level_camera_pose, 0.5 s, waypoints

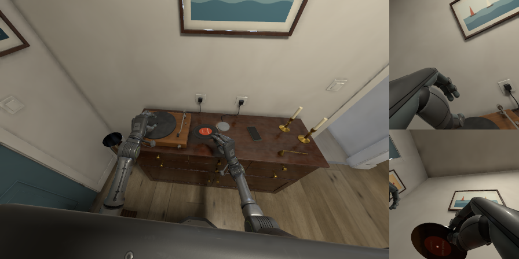R 123 649 492, -60 2 80, 7 -100 7, 0, tips 18 49 147, 28 64 149, 8 63 149, -12 51 67, -26 49 61. L -245 556 544, 21 64 74, 14 73 -67, 37, tips 18 -25 148, 28 -79 149, 7 -80 149, -12 -47 79, -26 -46 71. Camera 1611, 0 76 65, 100 0 0
R531662373440502580507400507000t500500500i500500500m500500500r500500500l500500500 L439639386521564574514573433037t500500500i500500500m500500500r500500500l500500500

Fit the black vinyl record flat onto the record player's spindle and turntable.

R529650392433498574512401509000t501514495i499493497m499493497r500499500l501499501 L460643391531531590520590461026t500491499i500504499m500504499r500499499l501499499
